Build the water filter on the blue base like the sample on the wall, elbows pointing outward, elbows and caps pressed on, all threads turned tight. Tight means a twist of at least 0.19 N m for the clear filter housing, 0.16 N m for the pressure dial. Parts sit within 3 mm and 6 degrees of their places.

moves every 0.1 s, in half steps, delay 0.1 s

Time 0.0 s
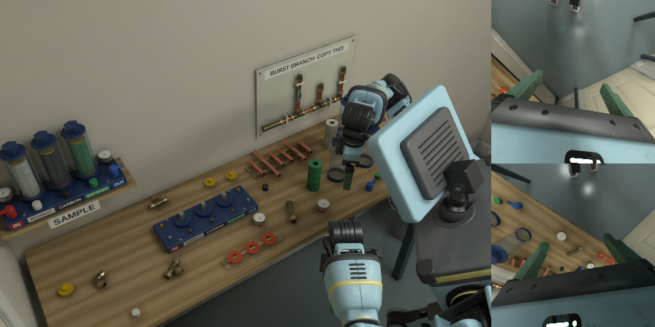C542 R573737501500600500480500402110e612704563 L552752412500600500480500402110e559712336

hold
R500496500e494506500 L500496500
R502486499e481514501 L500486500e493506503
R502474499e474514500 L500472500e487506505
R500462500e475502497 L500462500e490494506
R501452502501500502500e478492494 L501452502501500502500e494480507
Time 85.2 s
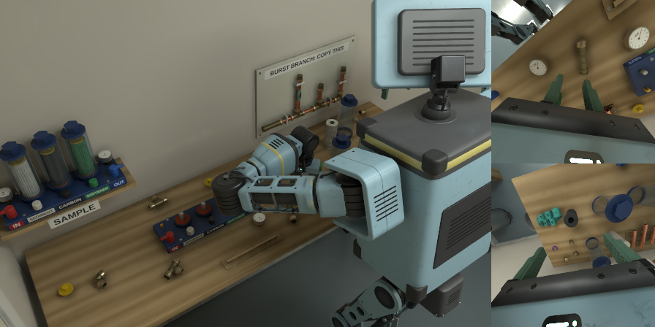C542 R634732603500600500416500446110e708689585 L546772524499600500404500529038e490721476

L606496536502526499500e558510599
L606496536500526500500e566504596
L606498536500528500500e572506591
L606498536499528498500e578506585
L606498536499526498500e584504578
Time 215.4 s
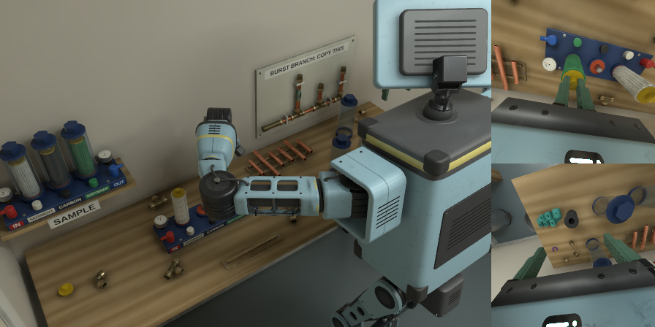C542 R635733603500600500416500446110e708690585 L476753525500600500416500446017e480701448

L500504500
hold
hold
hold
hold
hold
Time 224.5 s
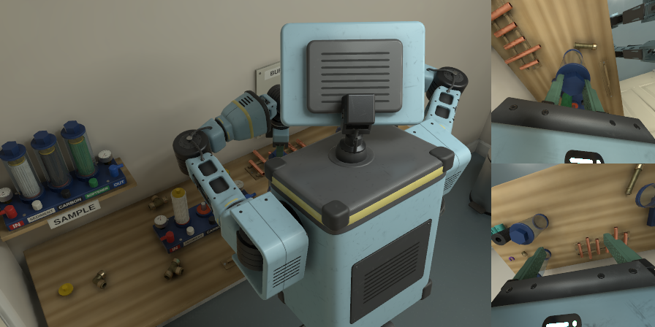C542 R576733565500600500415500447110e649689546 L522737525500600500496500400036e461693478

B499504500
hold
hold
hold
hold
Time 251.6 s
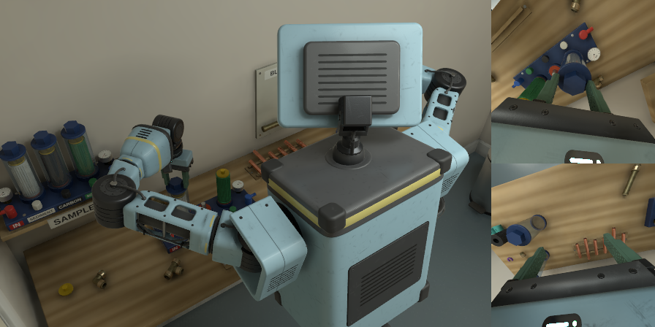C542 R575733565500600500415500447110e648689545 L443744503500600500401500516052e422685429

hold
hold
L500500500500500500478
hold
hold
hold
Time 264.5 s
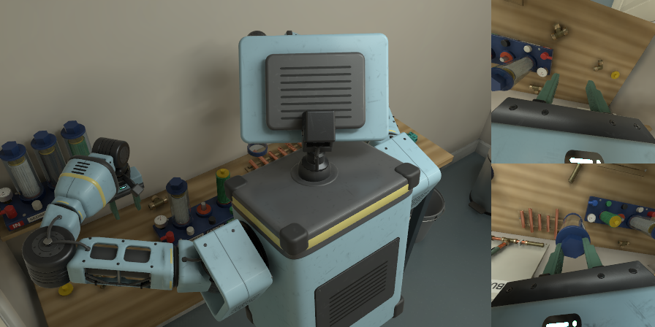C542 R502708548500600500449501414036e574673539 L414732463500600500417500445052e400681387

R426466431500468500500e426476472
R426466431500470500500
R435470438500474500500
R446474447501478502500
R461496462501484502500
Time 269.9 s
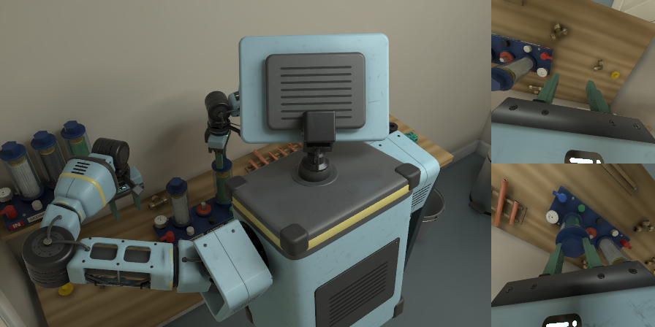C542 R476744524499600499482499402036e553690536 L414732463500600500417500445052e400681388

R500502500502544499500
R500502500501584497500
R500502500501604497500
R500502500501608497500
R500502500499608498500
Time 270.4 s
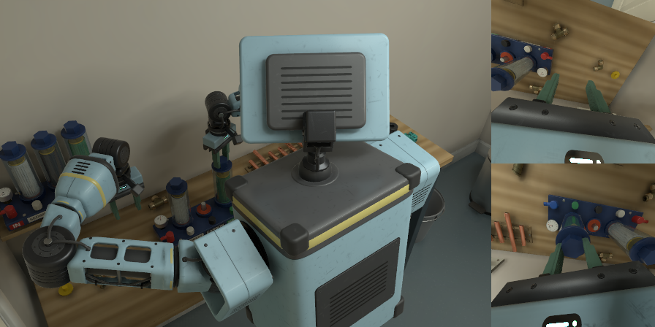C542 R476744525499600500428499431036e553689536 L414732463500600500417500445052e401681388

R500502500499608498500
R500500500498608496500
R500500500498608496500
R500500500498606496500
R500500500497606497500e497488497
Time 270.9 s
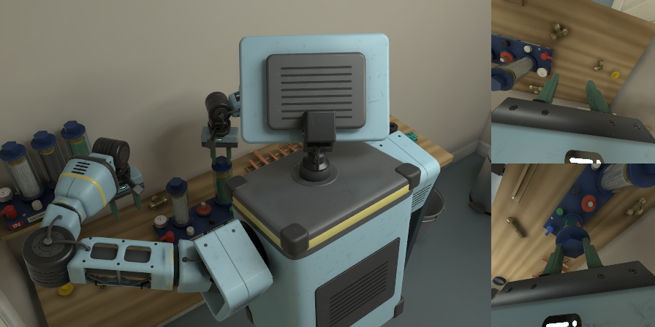C542 R477744525499600501403499524036e553688535 L414732463500600500417500445052e401681387

R500500500497608497500
R500500500497608499500
R500500500497608499500
R499500498497608499500
R500500500497606499500
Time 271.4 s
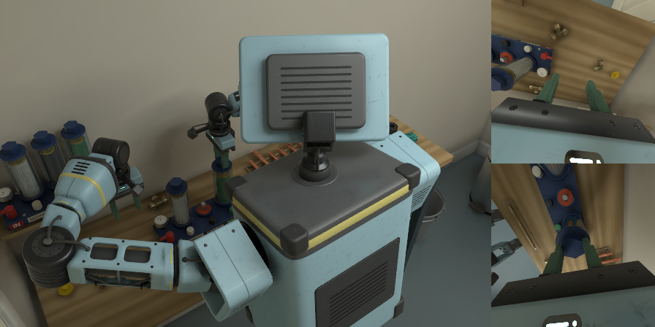C542 R477744525500600502458498591036e553686535 L414732463500600500417500445052e400681387

R500498500496606500500
R498498501496608500500
R498498501496608502500
R498498501496606502500
R498498501496606502500
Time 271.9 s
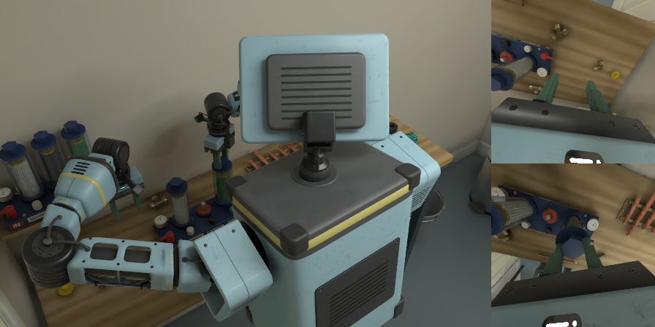C542 R477744524501600502554498584036e552684535 L414732463500600500417500445052e400681387

R498498501496608502500e502486499
R498498501496608502500
R498498501499608503500
R498498501499608503500
R498496501499608503500
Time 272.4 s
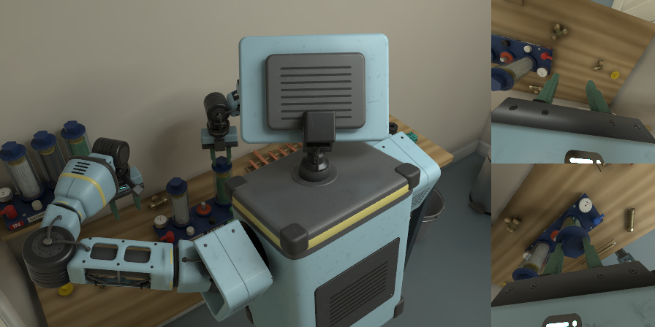C542 R477744524501600500599499490036e552681534 L414732463500600500417500445052e400681387

R498496501499606503500
R498496501499606503500
R498496501501600502500
R498496501501562502500
R500496500501522502500
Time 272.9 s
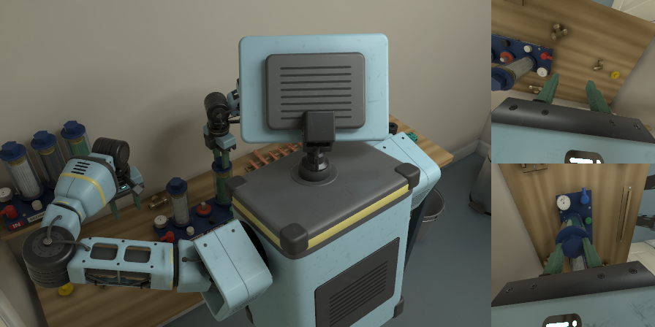C542 R477745524501600500550499414036e552679533 L414732463500600500417500445052e400681387

hold
hold
R500496500501500502516
hold
R500500500
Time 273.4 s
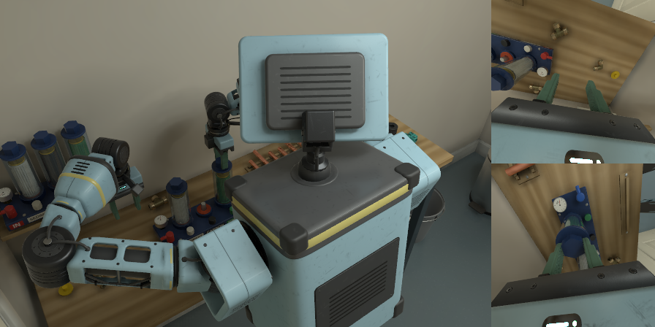C542 R476744525500600500546500411051e552678533 L414732463500600500417500445052e400681387

hold
R500502500500492500500
R500502500500452500500
R502502499500408500500
R502502499500388500500
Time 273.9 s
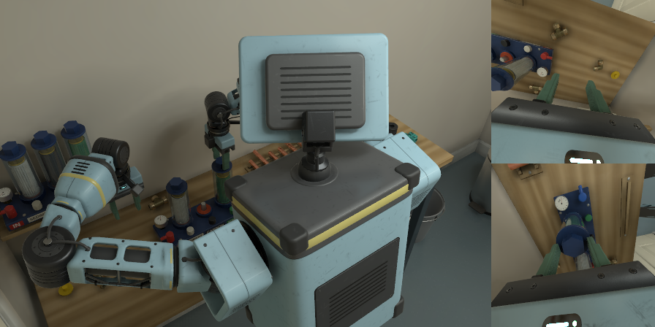C542 R476744524500600500567500426052e552680534 L414732463500600500417500445052e400681388

R500500500500384500500
R500500500500384500500
R500500500501384502500e501504502
R500500500501382502500
R500500500500382500500
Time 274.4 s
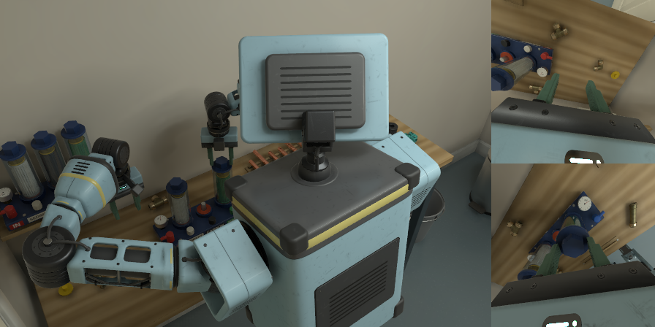C542 R477744524500600500597500524052e553682535 L414732463500600500417500445052e400681388

R500502500500384500500
R500500500500384500500
R500500500501384502500
R500500500501384502500
R500500500500384500500
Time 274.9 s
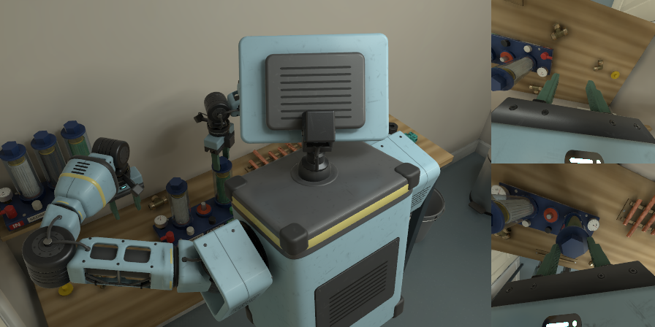C542 R477744524500600500523500597052e553686535 L414732463500600500417500445052e400681387

R500500500500384500500e499502498
R500502500500384500500
R500500500500382500500
R500502500498384501500
R500500500498384501500
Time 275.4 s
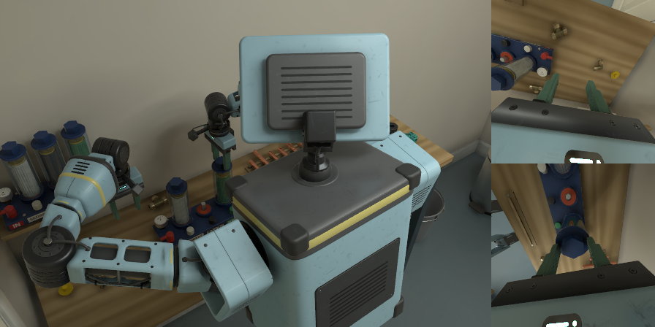C542 R477745524500600501432500573052e553687535 L414732463500600500417500444052e401681387

R500500500501384502500
R500500500501382502500
R500500500500382500500
R500502500500384500500e498500501
R500500500500384500500
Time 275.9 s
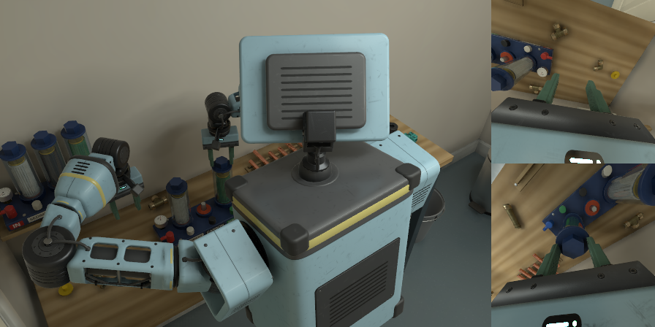C542 R477745525500600500404500473052e553689535 L414732463500600500417500445052e401681387

R500500500500392500500
R500500500501432502500
R500500500500474500500
R500500500500496500500
hold
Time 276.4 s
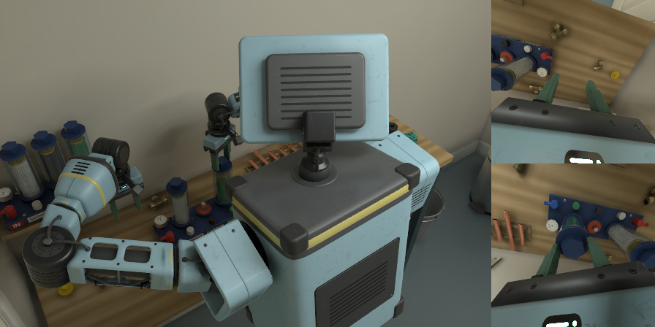C542 R477745525500600500447500415052e553690536 L414732463500600500417500445052e400681387

R500500500500502500478
hold
R500500500500500500500
hold
R500500500500506500500
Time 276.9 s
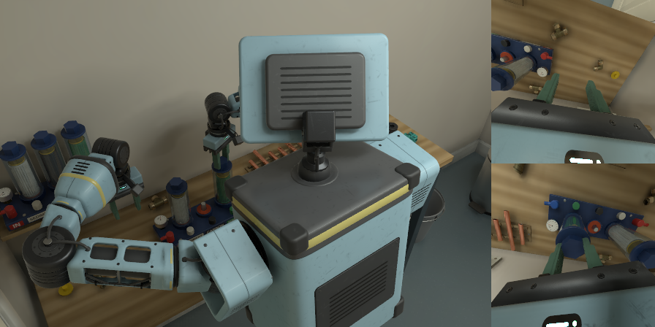C542 R477745524500600500447500415036e553690536 L414732463500600500417500445052e400681387

R500500500500544500500
R500500500500586500500
R500500500500604500500
R500500500499606498500
R500498500499608498500
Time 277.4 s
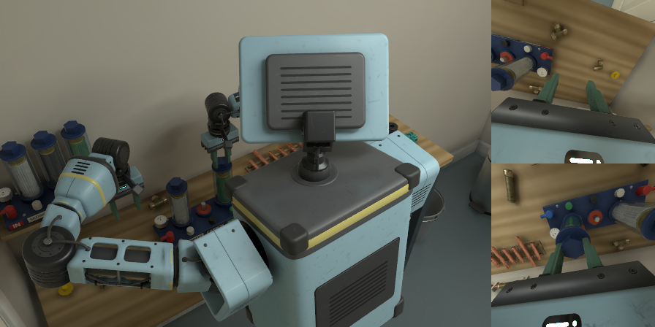C542 R477745524499600500407499462036e553689536 L414732463500600500417500445052e400681387

R500498500499608498500
R500498500499608498500e498486496
R500498500499608498500
R500498500499608498500
R500498500499608498500
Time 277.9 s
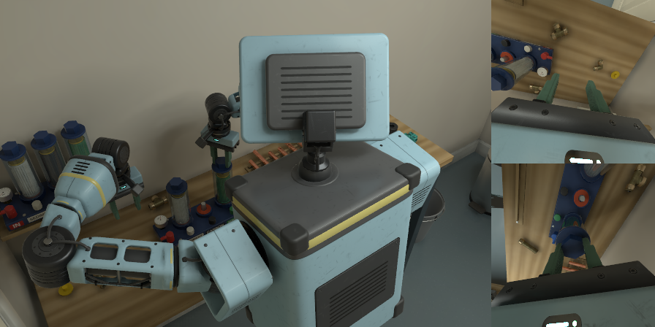C542 R477745525499600501419499558036e553687535 L414732463500600500417500445052e401681387

R500498500497608499500
R500498500497608499500
R500498500497608499500
R500498500497608499500
R500496500497608499500
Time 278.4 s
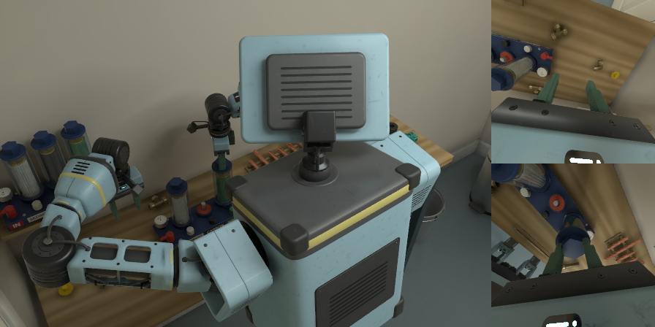C542 R477745525500600501496499600036e553686535 L414732463500600500417500445052e401681387

R500496500497608499500
R500496500497608499500e499486498
R500496500498608501500
R500496500498606501500
R498496501498606501500
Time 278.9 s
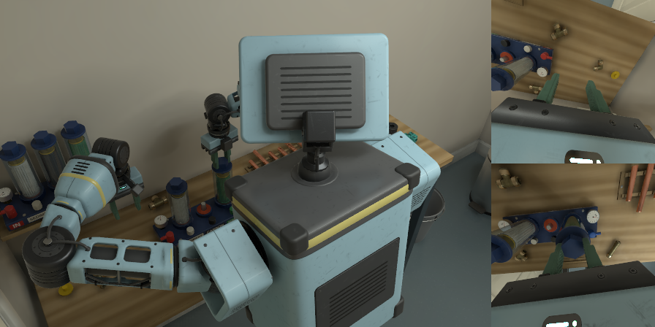C542 R477745524501600501582499557036e552684535 L414732463500600500417500445052e400681387

R498496501498608501500
R500496500498608501500
R500494500498608501500
R498494501498608501500
R498494501499608503500
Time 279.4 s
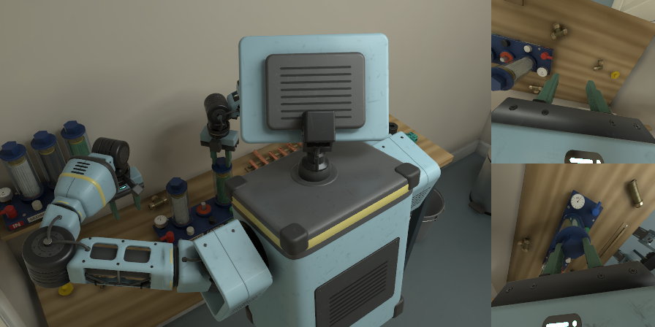C542 R477745524501600500588499452036e552681534 L414732463500600500417500445052e400681387

R498494501499600503500e503482497
R498494501499564503500
hold
hold
hold
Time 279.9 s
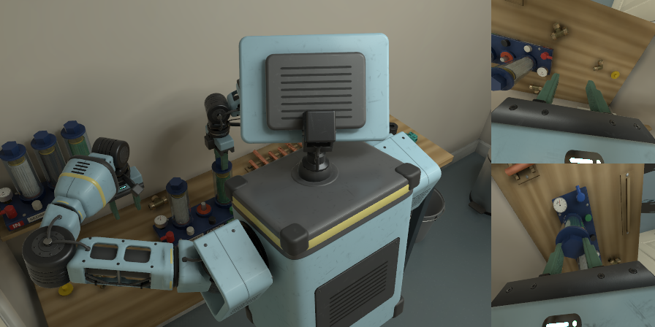C542 R477745524501600500547500412036e552679533 L414732463500600500417500445052e401681387

R498494501501500502516
hold
R501498497498500501500
hold
R500502500500492500500
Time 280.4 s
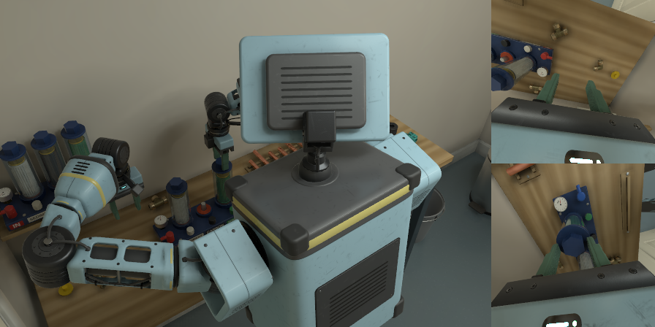C542 R476744524500600500546500411052e552679533 L414732463500600500417500445052e401681387

R500502500500450500500
R502502499500408500500
R503500501500388500500
R500500500501384502500
R500500500501382502500
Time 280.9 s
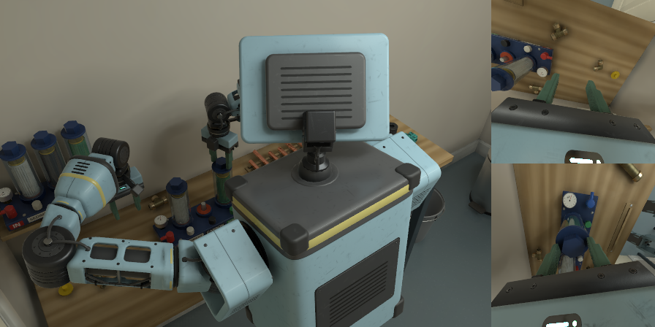C542 R477745524500600500592500460052e552682534 L414732463500600500417500445052e401681387

R500502500500384500500
R500500500500384500500
R500500500500382500500
R500500500501382502500e501502502
R500502500501384502500
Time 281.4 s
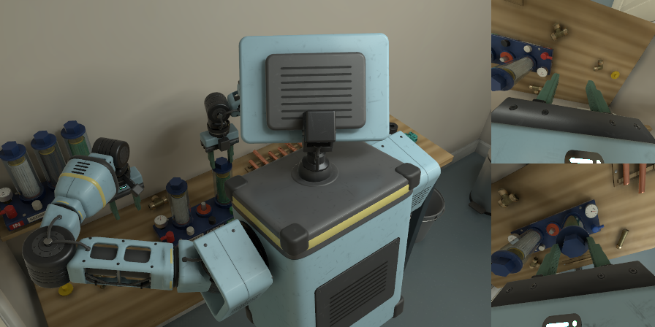C542 R477745525500600500577500563052e552684535 L414732463500600500417500445052e400681387

R500500500500384500500
R500500500500384500500
R500500500500384500500
R500500500501384502500
R500500500501382502500
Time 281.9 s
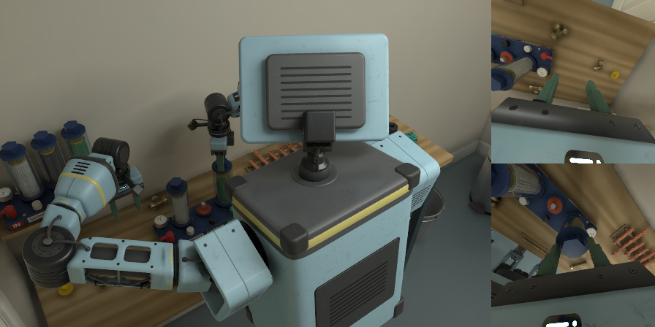C542 R477745525500600500480500598052e553687535 L414732463500600500417500445052e400681387

R500500500500384500500
R500500500500384500500
R500500500500384500500e500500500
R500500500500382500500
R500500500500382500500
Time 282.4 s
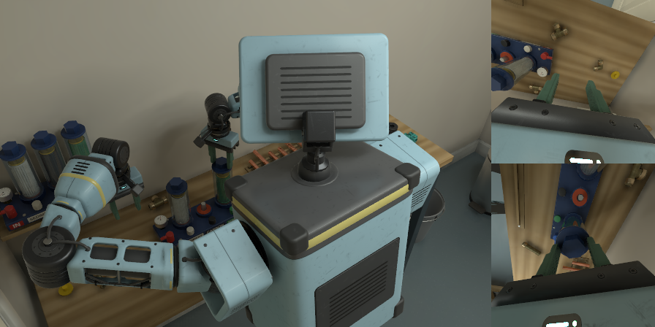C542 R477745524500600500404500528052e553688535 L414732463500600500417500445052e400681387

R500502500500384500500
R500500500498384501500
R500500500498384501500
R500500500500392500500
R500500500501432502500
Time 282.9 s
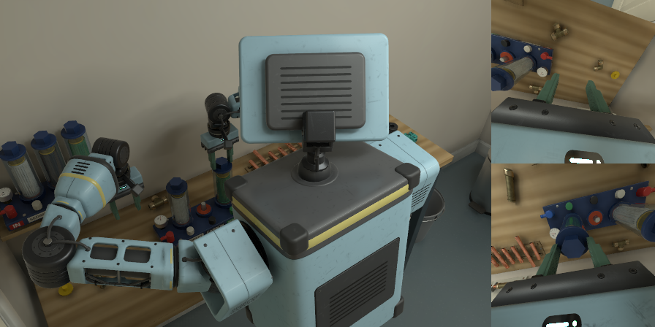C542 R477745524500600500431500428052e553690536 L414732463500600500417500445052e400681387

R500500500501474502500
R500500500500496500500
hold
R500500500500502500478
hold
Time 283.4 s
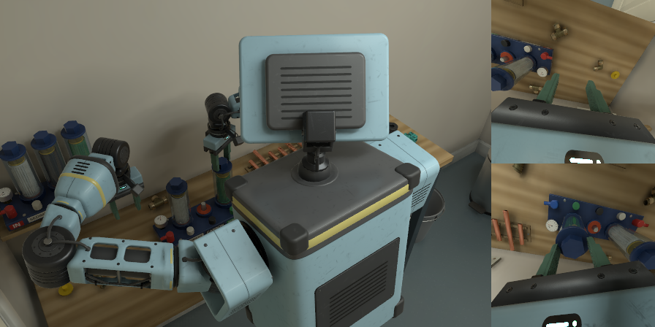C542 R476745524500600500447500415052e553691536 L414732463500600500417500445052e400681387

hold
hold
R500500500500506500500
R500500500500544500493
R500500500499586498504e499490498
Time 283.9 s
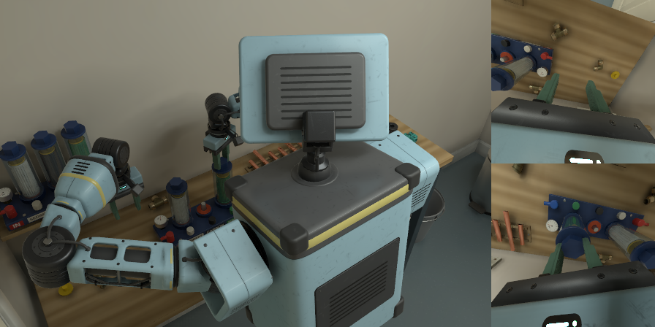C542 R477745524499600500442500419036e553691536 L414732463500600500417500445052e400681387

R500500500499604498500
R500500500499606498500
R500500500499608498500
R500500500499608498500
R500500500499608498500
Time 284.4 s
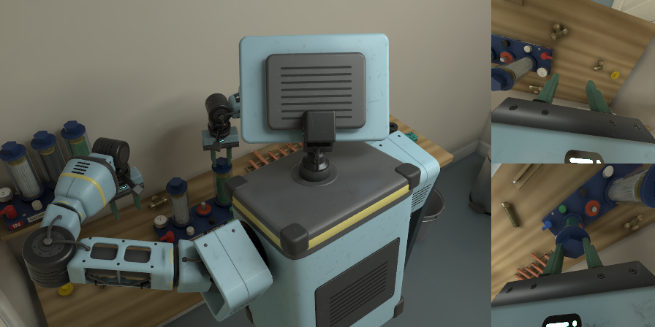C542 R477745524499600501400499502036e553689536 L414732463500600500417500445052e401681387

R500498500499608498500
R500498500497608499500
R500498500497608499500
R500498500497608499500e497488497
R500498500497608499500
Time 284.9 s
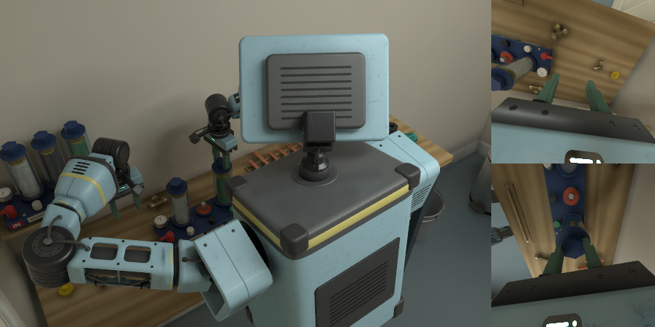C542 R477746524499600501440499580036e553688535 L414732463500600500417500445052e400681387

R500498500497608499500
R500498500497608499500
R500498500497608499500
R500498500497608499500
R500496500498608501500
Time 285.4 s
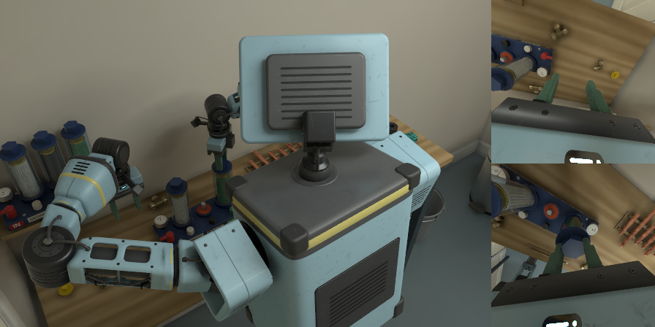C542 R477746525500600501535499594036e552686535 L414732463500600500417500445052e401681387

R500496500498608501500
R500496500498608501500
R500496500498608501500e501486497
R500496500498608501500
R500496500498608501500
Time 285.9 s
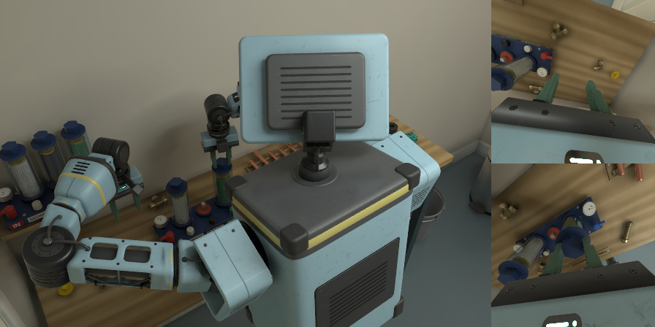C542 R477746524501600501599499510036e552683534 L414732463500600500417500445052e401681387

R498496501498608501500
R498496501499608503500
R498496501499606503500
R498494501501600502500
R498494501501564502500
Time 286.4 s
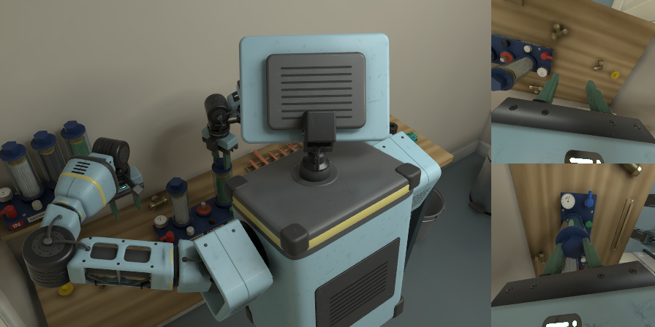C542 R477746524501600500569499428036e552681534 L414732463500600500417500445052e401681387

hold
hold
hold
R498494501501500502516
hold
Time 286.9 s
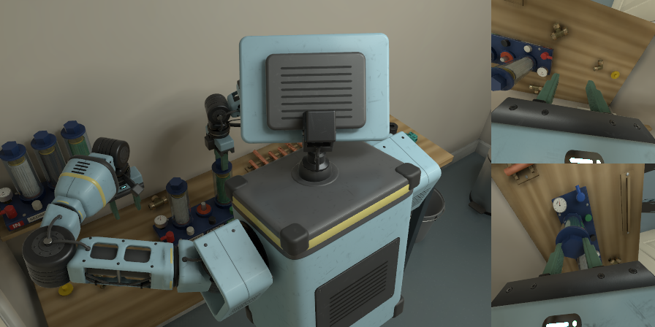C542 R477746524501600500546500411036e552680534 L414732463500600500417500445052e401681387

hold
R502504499
R502504499500476500500
R502502499500434500500
R500500500500404500500
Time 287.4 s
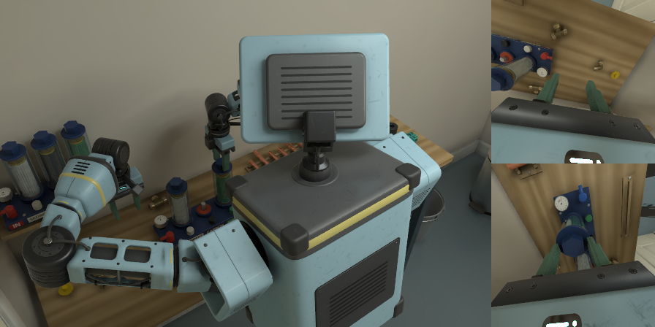C542 R477745525500600500558500418052e552680534 L414732463500600500417500445052e401681387

R500500500500396500500
R500500500500396500500
R500500500500396500500e501504502
R500500500500396500500
R500502500501394502500
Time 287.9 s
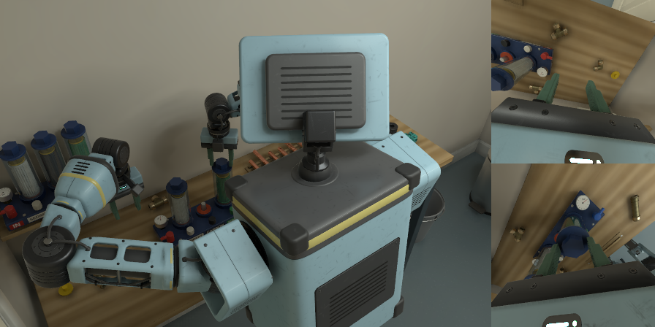C542 R477745525500600500600500501052e552683534 L414732463500600500417500445052e401681387

R500500500501394502500
R502500499500396500500
R500500500500396500500
R500500500500394500500
R500500500501394502500
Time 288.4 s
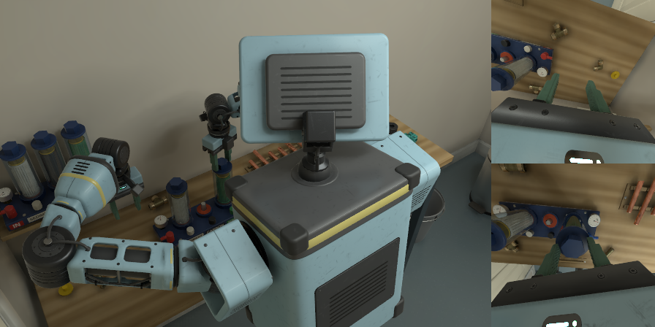C542 R477746525500600500555500584052e552686535 L414732463500600500417500445052e400681387

R500500500501396502500e500502500
R500502500500396500500
R500500500500394500500
R499502498500418500500
R500500500500460500500
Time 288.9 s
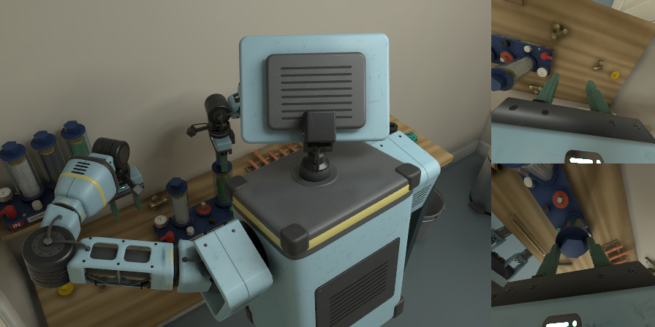C542 R477746525500600500462500593052e553687535 L414732463500600500417500445052e401681387

hold
hold
hold
R500498500500500500478
hold
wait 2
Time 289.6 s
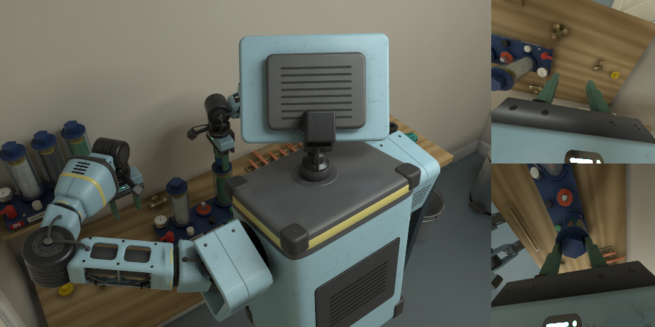C542 R477746525500600500453500588038e553688535 L414732463500600500417500445052e401681387

hold
hold
R500500500500524500494
R500500500500562500500
R500500500500588500500
R500500500500596500500
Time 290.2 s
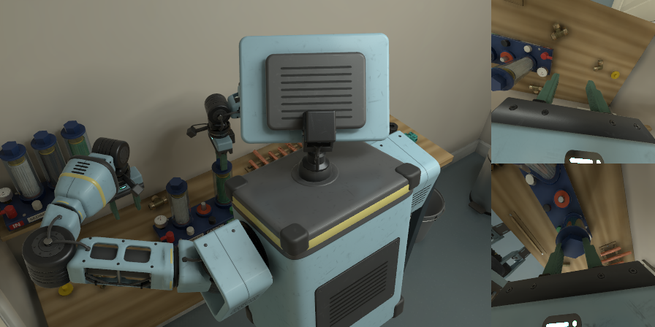C542 R477746524500600500481500598036e553687535 L414732463500600500417500445052e401681387

R500500500500598500500
R500500500500600500500e499486498
R500500500500600500500
R500500500499598498500
R500500500499598498500
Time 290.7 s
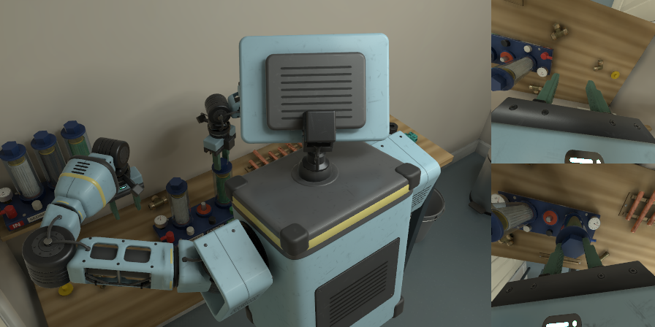C542 R477746524500600500567500574036e553685535 L414732463500600500417500445052e401681387

R500500500499598498500
R500498500499598498500
R500498500499598498500
R500498500499598498500
R500498500497598499500
